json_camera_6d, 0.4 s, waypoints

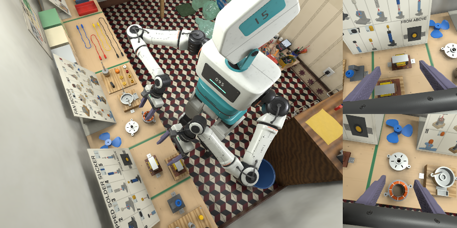R -153 -12 1048, -44 54 72, -46 -82 34, 76. L -32 188 895, -53 56 63, -46 -82 34, 105. Camera 1887, 6 -41 -91
{"right": {"position": [-0.153, -0.012, 1.048], "rotation": [-0.772, 0.182, -0.609, -0.461, -0.819, 0.340], "gripper": 0.076}, "left": {"position": [-0.032, 0.188, 0.895], "rotation": [-0.714, 0.108, -0.692, -0.459, -0.819, 0.345], "gripper": 0.105}}

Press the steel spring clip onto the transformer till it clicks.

{"done": true}
